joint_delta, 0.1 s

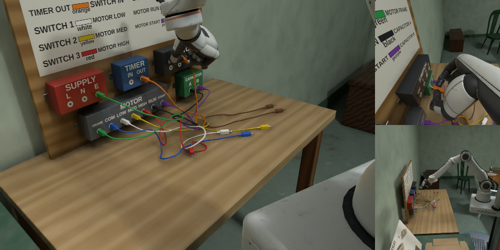R joints -6 33 101 -95 39 159, 810 -36 195, 63 13 -77, 20 -98 -1, 0, tips 25 52 154, 27 79 156, 9 64 89, -14 61 79, -31 59 72. Torso joints 576. Base. Camera -73 384 497, 79 -38 -48, -45 -89 -4

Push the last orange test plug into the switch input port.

R499535476488495519501t505518491i503482489m500500500r500500500l500500500 B500500500
